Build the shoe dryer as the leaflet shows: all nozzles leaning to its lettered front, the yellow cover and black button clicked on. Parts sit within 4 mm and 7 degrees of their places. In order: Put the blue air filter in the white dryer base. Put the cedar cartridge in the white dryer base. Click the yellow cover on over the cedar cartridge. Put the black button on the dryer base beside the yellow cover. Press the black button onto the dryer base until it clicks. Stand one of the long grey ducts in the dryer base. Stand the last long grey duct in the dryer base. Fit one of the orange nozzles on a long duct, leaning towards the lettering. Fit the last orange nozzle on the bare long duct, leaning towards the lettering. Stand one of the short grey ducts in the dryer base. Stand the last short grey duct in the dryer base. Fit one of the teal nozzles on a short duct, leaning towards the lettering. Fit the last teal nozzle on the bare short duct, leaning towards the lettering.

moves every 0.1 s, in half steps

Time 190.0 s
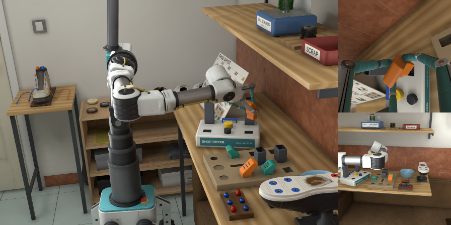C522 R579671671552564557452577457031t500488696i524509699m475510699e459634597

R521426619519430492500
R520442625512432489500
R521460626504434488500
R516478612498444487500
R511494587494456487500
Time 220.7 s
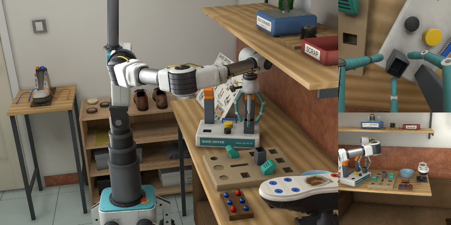C522 R577693678500600505518495598061t500465699i534518700m466518699e506622621

R497468446498442494500
R496478427498424494500
R498490409495410493500
R501498398494404495500t500499500
R501506391491400497500
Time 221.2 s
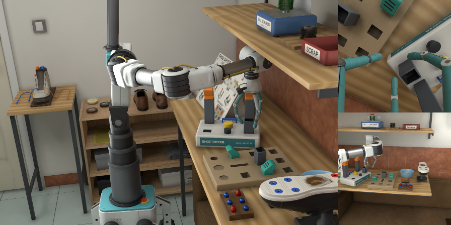C522 R577689666502600505477496597061t500464699i532519700m468518699e499623615

R503512387489400498500e467502476
R505516390486400500500e473500482
R506518395484400501500
R505520405482400502500
R505522415482402505500
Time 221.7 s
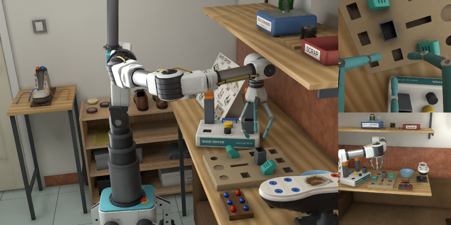C522 R578692644501600498421502562061t500463699i532519700m468518699e494623612

R506524428480402506500
R505526441478404507500
R505530453480412509500
R502534464483426507500
R502542474487450506500
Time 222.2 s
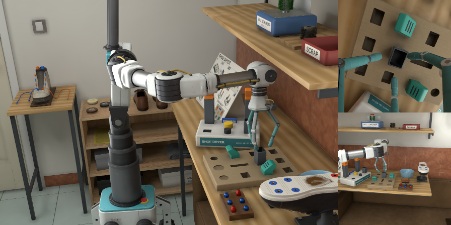C522 R580697630502599486400502503061t500463699i532519700m468518699e494625611

R500544483
R499534491
hold
hold
hold
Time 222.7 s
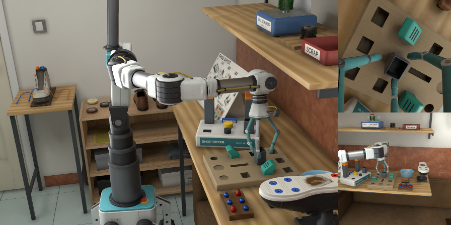C522 R580704626502598482401499486061t500463699i532519700m468518699e494626611

hold
R499498503502502499500
R499500503501502497500t500503500i497499500m502499500
Rt500508500i493496500m507496500
Rt500512500i490494500m510495500
R498498504t500512500i489494500m510495500
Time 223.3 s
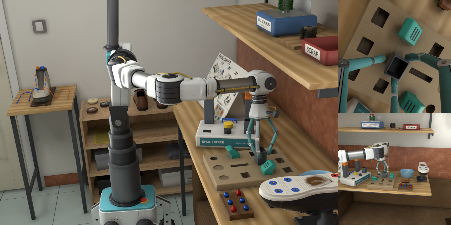C522 R580705626503598483401501487048t500471699i528515700m473515699e493627611

Rt500512500i500501500m499501500
Rt500512500
Rt500501499i491496497m508497498
Rt500503497i481489495m519490495
Rt500509495i474485492m524487493
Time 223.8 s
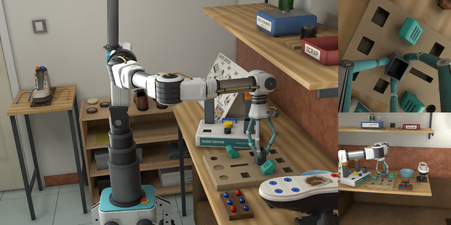C522 R580705627503598483401501487038t500482698i526512699m474512699e493627611

Rt500512496i475489493m523491494
Ri476491493
hold
R498492501m524492494
R498476501t500510497i476490493
